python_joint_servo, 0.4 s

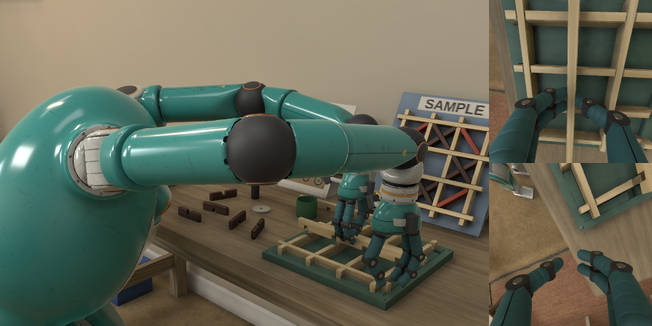R joints 119 82 -94 90 104 -81 19, 552 -346 874, -1 0 -100, 98 22 -1, 20, tips 0 -19 145, 12 18 147, -12 18 146. L joints 127 13 -92 45 -69 83 92, 568 -112 849, -5 -2 -100, 81 59 -5, 6, tips 0 13 145, 12 -10 146, -12 -10 146. Torso joints 375. Base. Camera 162 -1109 1320, 16 95 -28, 99 -16 0
right.servo_j([2.074, 1.429, -1.634, 1.577, 1.820, -1.414, 0.338])
right.gripper.move(0.020)
right.move_thumb(0.000, -0.019, 0.145)
right.move_index(0.012, 0.018, 0.147)
right.move_middle(-0.012, 0.018, 0.146)
left.servo_j([2.217, 0.227, -1.613, 0.779, -1.199, 1.447, 1.609])
left.gripper.move(0.006)
left.move_thumb(0.000, 0.013, 0.145)
left.move_index(0.012, -0.010, 0.146)
left.move_middle(-0.012, -0.010, 0.146)
torso.move(0.375)
base.move(0.000, 0.000, 0.000)

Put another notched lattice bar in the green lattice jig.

right.move_middle(-0.012, 0.018, 0.147)
left.servo_j([2.204, 0.247, -1.628, 0.852, -1.228, 1.393, 1.647])
left.gripper.move(0.000)
left.move_thumb(0.000, -0.010, 0.133)
left.move_index(0.012, 0.008, 0.136)
left.move_middle(-0.012, 0.013, 0.133)
